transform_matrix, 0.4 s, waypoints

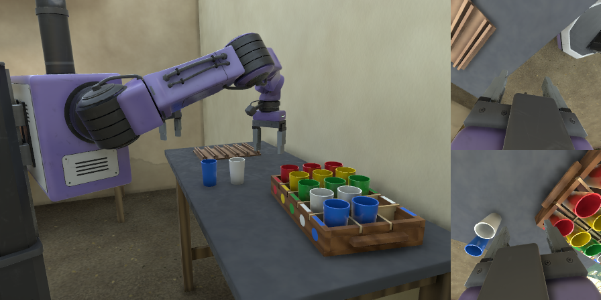R 604 -136 137, 0 0 -100, 26 -97 0, 75. L 512 333 129, 0 0 -100, -96 -26 0, 74. Base. Camera -138 -830 384, 61 75 -24, 77 -63 -3
right matrix: 0.966 0.260 0.003 0.604 0.260 -0.966 0.000 -0.136 0.002 0.001 -1.000 0.137; gripper: 0.075
left matrix: 0.265 -0.964 0.002 0.512 -0.964 -0.265 -0.001 0.333 0.002 -0.002 -1.000 0.129; gripper: 0.074
base: 0.000 0.000 0.000

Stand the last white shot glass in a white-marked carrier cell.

right matrix: 0.966 0.260 0.001 0.562 0.260 -0.966 0.004 -0.026 0.002 -0.004 -1.000 0.115
left matrix: 0.265 -0.964 0.002 0.512 -0.964 -0.265 -0.002 0.333 0.002 -0.002 -1.000 0.129
